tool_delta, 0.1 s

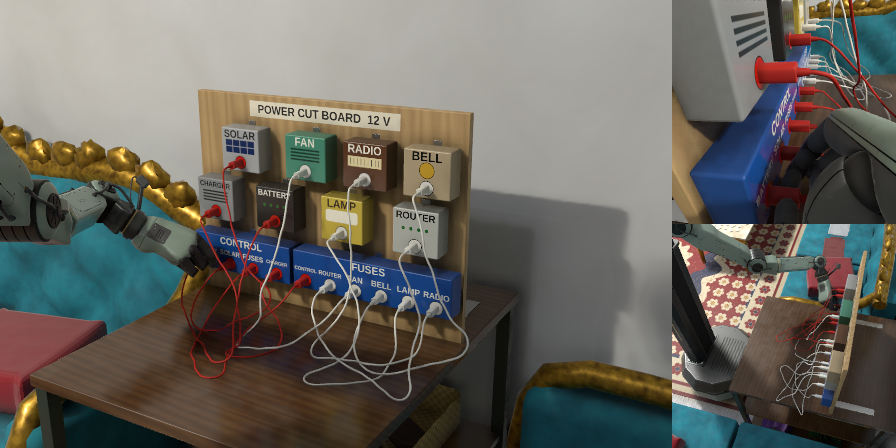R -289 619 1645, 40 76 51, 80 -2 -60, 0, tips 20 43 127, 24 71 131, 8 54 75, -13 52 67. Base. Camera 694, 0 31 95, 100 1 0

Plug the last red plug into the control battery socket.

R500500500t503500500i501498496m500499507r500498506 B500500500
